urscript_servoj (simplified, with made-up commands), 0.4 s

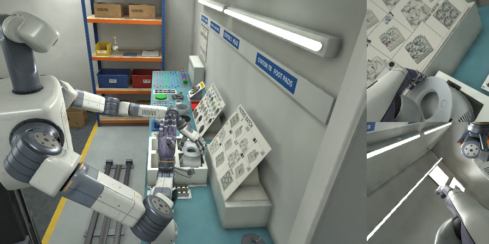R joints 52 19 -91 80 -126 -77 -2, 500 30 441, -8 -7 99, 41 91 9, 96, tips 16 -36 106, 21 130 107, 4 131 108, -12 131 104, -31 125 83. L joints 51 34 -54 67 71 -50 -23, 678 204 164, 4 -2 -100, -75 66 -4, 96, tips 13 8 123, 22 -110 122, 4 -106 125, -13 -102 121, -28 -114 95. Torso joints 856. Base. Camera 204 -817 929, 34 82 -47, 93 -36 4
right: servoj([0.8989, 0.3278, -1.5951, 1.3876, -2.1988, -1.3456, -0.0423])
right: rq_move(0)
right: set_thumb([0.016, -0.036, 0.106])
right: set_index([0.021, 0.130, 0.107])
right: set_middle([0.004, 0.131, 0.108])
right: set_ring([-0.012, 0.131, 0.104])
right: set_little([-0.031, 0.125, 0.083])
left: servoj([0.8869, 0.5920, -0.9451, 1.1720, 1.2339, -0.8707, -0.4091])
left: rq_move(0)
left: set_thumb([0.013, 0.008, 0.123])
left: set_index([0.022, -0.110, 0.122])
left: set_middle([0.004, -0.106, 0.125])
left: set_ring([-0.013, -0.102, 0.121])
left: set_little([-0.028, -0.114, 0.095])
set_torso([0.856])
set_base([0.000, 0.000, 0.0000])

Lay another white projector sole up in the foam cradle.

right: servoj([0.8992, 0.3265, -1.5952, 1.3839, -2.1986, -1.3464, -0.0402])
right: set_thumb([0.015, -0.036, 0.106])
right: set_middle([0.004, 0.130, 0.109])
right: set_ring([-0.012, 0.132, 0.104])
right: set_little([-0.030, 0.125, 0.083])
left: servoj([0.8758, 0.5820, -0.9456, 1.1534, 1.2321, -0.8539, -0.4239])
left: rq_move(27)
left: set_thumb([0.011, -0.008, 0.124])
left: set_index([0.021, -0.100, 0.126])
left: set_middle([0.004, -0.092, 0.126])
left: set_ring([-0.012, -0.093, 0.122])
set_base([0.000, 0.000, 0.0002])
